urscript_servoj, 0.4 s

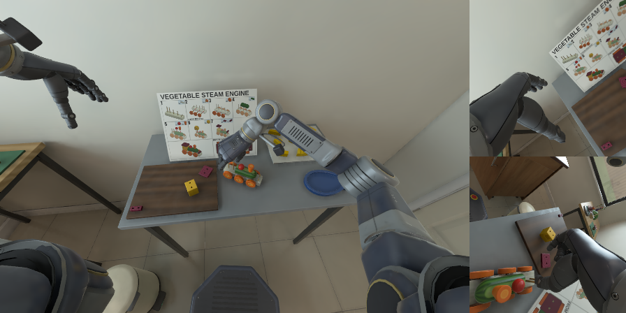R joints 20 72 -70 79 99 -80 -77, 472 34 125, 23 16 -96, -58 81 -1, 38, tips 15 11 124, 15 84 125, 6 44 75, -10 40 66, -21 39 59. L joints 74 95 -43 91 84 -102 16, 451 386 359, 0 0 -100, -100 0 0, 96, tips 15 12 123, 21 -106 124, 4 -106 125, -13 -107 122, -28 -104 102. Torso joints 579. Base. Camera 112 4 578, 66 2 -75, 3 -100 0
servoj([0.3437, 1.2637, -1.2152, 1.3763, 1.7200, -1.3969, -1.3377]) # right
rq_move(154) # right
set_thumb([0.015, 0.011, 0.124]) # right
set_index([0.015, 0.084, 0.125]) # right
set_middle([0.006, 0.044, 0.075]) # right
set_ring([-0.010, 0.040, 0.066]) # right
set_little([-0.021, 0.039, 0.059]) # right
servoj([1.2848, 1.6568, -0.7484, 1.5946, 1.4727, -1.7749, 0.2847]) # left
rq_move(0) # left
set_thumb([0.015, 0.012, 0.123]) # left
set_index([0.021, -0.106, 0.124]) # left
set_middle([0.004, -0.106, 0.125]) # left
set_ring([-0.013, -0.107, 0.122]) # left
set_little([-0.028, -0.104, 0.102]) # left
set_torso([0.579])
set_base([0.000, 0.000, 0.0000])

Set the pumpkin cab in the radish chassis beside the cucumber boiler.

servoj([0.2328, 1.2103, -1.2914, 1.5826, 1.4865, -1.1486, -1.0492]) # right
rq_move(161) # right
set_thumb([0.016, 0.012, 0.124]) # right
set_index([0.015, 0.081, 0.126]) # right
set_little([-0.021, 0.039, 0.060]) # right
servoj([1.2838, 1.6562, -0.7496, 1.5944, 1.4716, -1.7740, 0.2849]) # left
